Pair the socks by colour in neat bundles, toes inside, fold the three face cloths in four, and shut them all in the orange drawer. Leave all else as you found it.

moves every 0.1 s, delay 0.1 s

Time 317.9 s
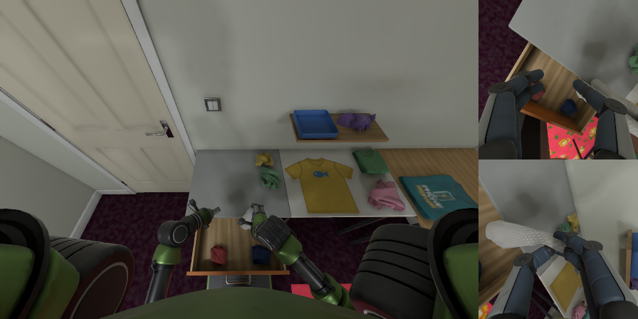C555 R515672310493560580523423560000t500501643i512502646m488498644e583648219 L463685304504594534586480546044t500532645i512470647m488470647e437639191 E500555

R497485521504495501500 L508506509513517501500t500499500i500501500
R497484522504495501500 L508506509513517501500
R497484522504494501500 L508506509513516501500
R497484522504494501500 L508506508513516501500
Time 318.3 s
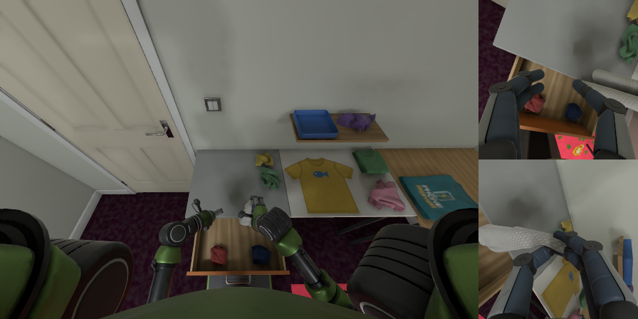C555 R514667317489557582521421558000t500501643i512501646m488497644e577650219 L466687307510589545594476526043t500531645i512471647m488471647e441639191 E500555

R497484522504494501500 L508506508513516501500
R496484522504495501500 L508506508513517501500
R496484523504495501500 L508506509513517501500
R496484523504494501500 L508506509513517501500
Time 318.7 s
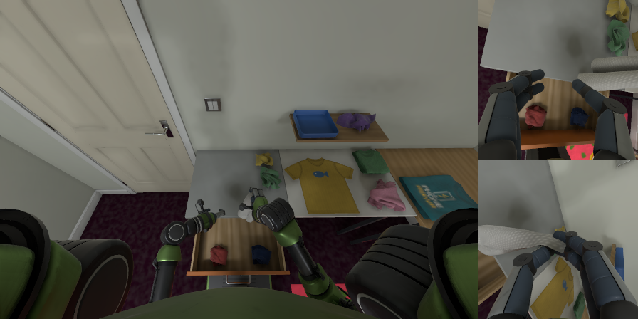C555 R513661325482552583518418555000t500501643i512501646m488497644e569653223 L469690310519581556597475502042t500530645i512471647m488471647e446641193 E500555

R496484524504494501500 L509506509513516502500
R495484526504494501500 L509507509513515503500
R495484528504494501500 L510506510514515504500
R495484529504494502500 L510506511514515505500
